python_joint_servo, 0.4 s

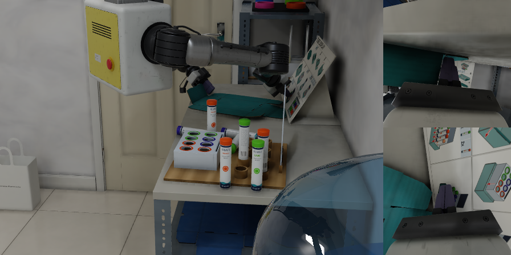R joints 80 9 -106 69 32 -51 20, 711 2 919, 76 8 -64, 62 -36 69, 0. L joints 19 47 -22 98 89 -61 128, 522 288 891, 34 -71 -62, 90 43 0, 0. Torso joints 359. Base. Camera -743 -1606 1528, 49 80 -34, 85 -53 0
right.servo_j([1.397, 0.165, -1.855, 1.207, 0.567, -0.898, 0.343])
right.gripper.move(0.000)
left.servo_j([0.324, 0.828, -0.383, 1.710, 1.554, -1.057, 2.238])
left.gripper.move(0.000)
torso.move(0.359)
base.move(0.000, 0.000, 0.000)

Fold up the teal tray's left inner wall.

right.servo_j([1.399, 0.218, -1.856, 1.277, 0.544, -0.916, 0.361])
right.gripper.move(0.005)
left.servo_j([0.300, 0.829, -0.391, 1.766, 1.522, -1.035, 2.286])
base.move(0.000, 0.000, 0.001)
